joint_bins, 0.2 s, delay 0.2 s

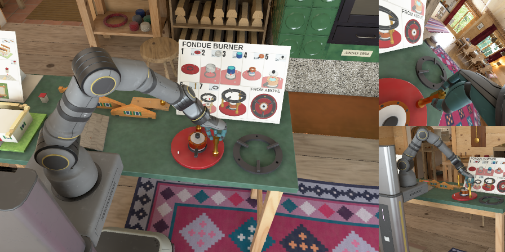R joints 74 29 23 114 100 -31 -78, 295 -392 109, -1 0 -100, 1 -100 0, 8, tips 13 24 104, 13 54 105, 6 36 55. Torso joints 571. Base. Camera -402 -422 936, 66 12 -74, 14 -99 -3

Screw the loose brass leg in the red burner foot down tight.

111 150 125 90 165 71 164 0 128 128 128 128 128 128 128 128 128 128 128 128 128
